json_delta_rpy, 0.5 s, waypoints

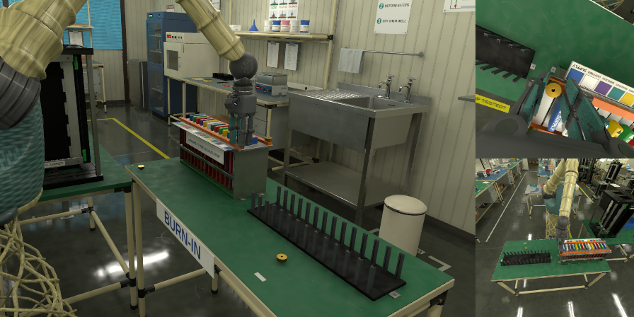R 726 -240 216, 0 -1 -100, 6 100 -1, 32. Base. Camera -85 -1080 538, 65 69 -32, 73 -68 4

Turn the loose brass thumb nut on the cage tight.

{"arm": {"position": {"x": -0.4, "y": -0.7, "z": 10.4}, "rotation": {"roll": 0.0, "pitch": -0.1, "yaw": 33.1}}, "base": {"forward": -0.1, "left": 0.0, "turn_left": 0.0}}
